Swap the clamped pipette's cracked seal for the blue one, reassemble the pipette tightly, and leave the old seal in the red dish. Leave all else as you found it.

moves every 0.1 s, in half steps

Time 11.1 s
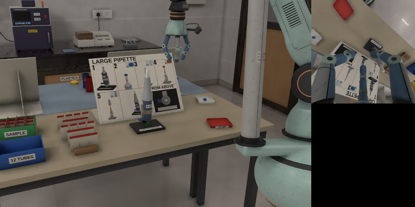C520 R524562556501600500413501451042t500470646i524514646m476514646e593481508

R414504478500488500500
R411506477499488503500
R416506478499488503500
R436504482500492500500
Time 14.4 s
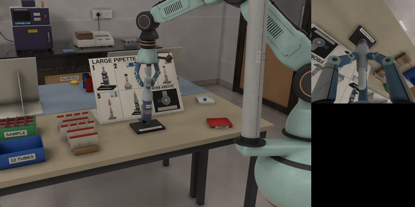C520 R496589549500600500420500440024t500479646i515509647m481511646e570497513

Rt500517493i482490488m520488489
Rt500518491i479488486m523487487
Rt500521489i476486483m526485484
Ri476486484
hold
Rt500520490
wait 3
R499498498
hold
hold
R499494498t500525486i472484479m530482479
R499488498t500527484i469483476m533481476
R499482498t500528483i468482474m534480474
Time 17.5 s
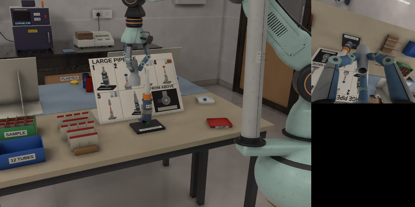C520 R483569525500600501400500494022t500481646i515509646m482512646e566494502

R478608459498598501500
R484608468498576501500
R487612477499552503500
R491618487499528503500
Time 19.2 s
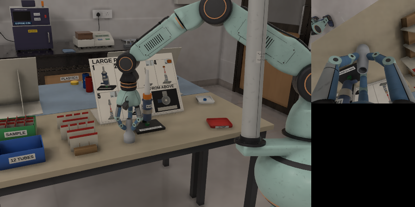C520 R479621517500600500416500554023t500480646i515509647m482512646e551511503

Rt500498500i502501500m498501500
Rt500496500i503502500m497502500
Rt500494499i507504499m495502499
Rt500495500m495502500
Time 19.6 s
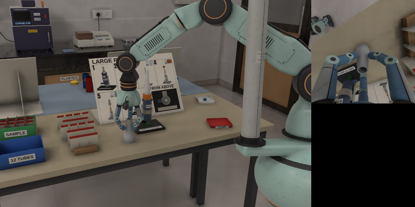C520 R479621517500600500416500554034t500475646i520512646m478514646e551511503

Rm498500500
hold
R500490500t500493500i507504500m495503500
R500468500m494503500
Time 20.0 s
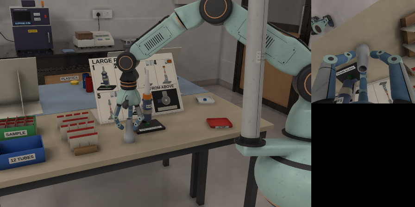C520 R479620517500600500416500554045t500469647i526515646m474515646e551511503

R501440502500502500500
R504410502500508500500
R504394507499522498500
R506386513499544498500
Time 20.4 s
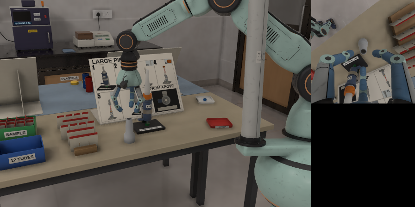C520 R479599518500600500423500564052t500466646i530517646m471517647e557503502

R509382518500560500500
R510380519500564500500
R513386523499566498500
R516394532499572498500
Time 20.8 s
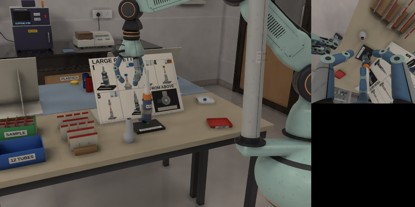C520 R482574523500600500464500593052t500466646i530517646m470517647e564495501

R526414550503582498500
R535450568508588497500
R539480577511592498500
R541500583511594498500
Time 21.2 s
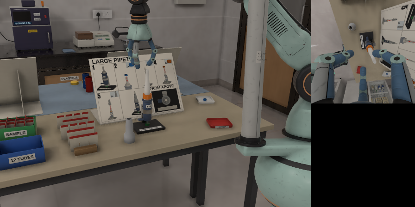C520 R490564538503600505530494595052t500466646i530517646m470517647e569493504

R534522573513590494500
R521546553516584487500
R506566527517576482500
R495582511519570478500
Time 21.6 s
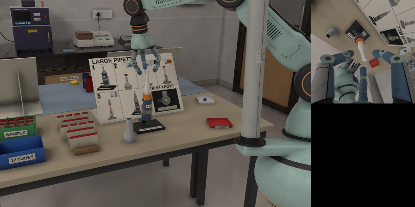C520 R494575548519598511579479558052t500466646i530517646m470517647e564499509

R491582501516564477500
R490572499513556480500
R492566503510552479500
R493562504507548478500
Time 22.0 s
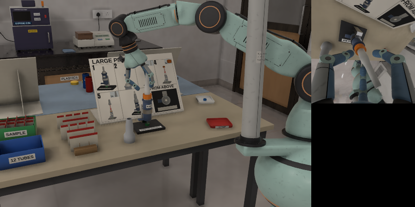C520 R493590549539592507590460519052t500466646i530517646m470517647e550519511

R498552504504542481500
R501538502501530487500
R504528502501520494500
R506522501501514497500
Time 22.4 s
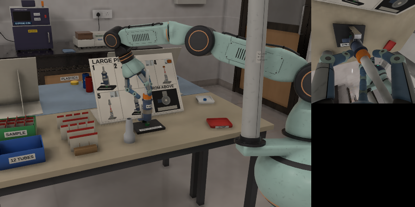C520 R493598549547588499588453499052t500466646i530517646m470517647e543538513

R506516501500510500500
R503510501
hold
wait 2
R501502502
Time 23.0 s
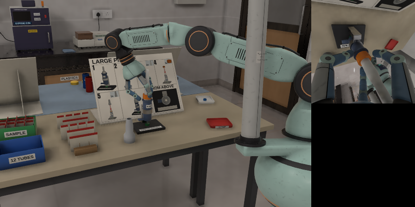C520 R494600549547588498588453496052t500466646i530517646m470517647e543539514

Rt500505500i496498500m504498500
hold
Rm504498500
Rt500505500i497498500m504498500
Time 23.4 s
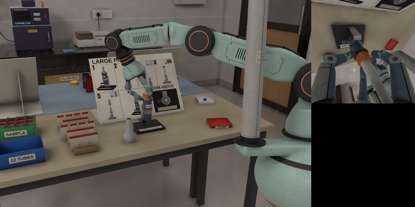C520 R494600549547588498588453496045t500470646i527516646m473515646e544539514

R500502500t500499500i497498500m504498500
Rt500499500i497498500m504497500
Ri497498500m504497500
Ri497498500m500499500
Ri499500501m500501500
Rt500506499i494497498m508496497
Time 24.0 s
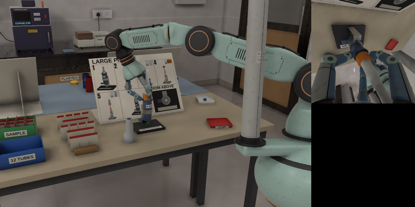C520 R494600549547588498588453496039t500470647i523513647m477513647e544539514

R500500500t500514495i484491492m519489491
Rt500522491i474485485m528484484
Rt500520490i473485483m529484482
Rt500519491
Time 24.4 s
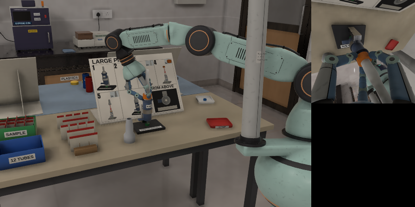C520 R494600549546589498589454496032t500476645i521511646m479511646e544538514

hold
R500500500501490497500
R501500497501476497500
R499498496499464498500
